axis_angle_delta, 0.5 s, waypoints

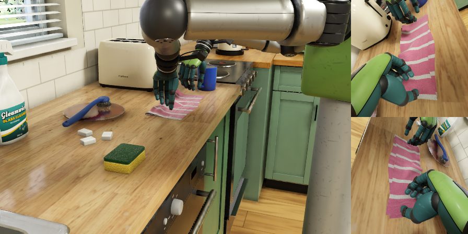R 548 -97 47, -1 0 -100, 15 99 0, 26, tips 15 26 124, 21 67 125, 4 68 125, -13 69 122, -28 71 110. L 503 136 43, 0 0 -100, -61 80 0, 28, tips 15 -25 124, 21 -68 125, 4 -68 125, -12 -69 122, -27 -71 109. Camera -150 1097 391, 52 -79 -32, -83 -55 1

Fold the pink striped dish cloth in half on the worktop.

right position: -0.1 0.2 0.0; rotation: 0.00 0.00 -1.00 20.6; gripper: 2.7; thumb: -0.1 0.0 0.1; index: 0.0 0.1 0.1; middle: 0.0 0.0 0.1; ring: 0.0 0.0 0.0; little: 0.0 0.0 0.0
left position: -0.5 0.0 0.0; rotation: -0.02 0.02 1.00 20.1; gripper: 2.8; thumb: 0.1 0.0 0.1; index: 0.0 0.0 0.0; ring: 0.0 -0.1 0.0
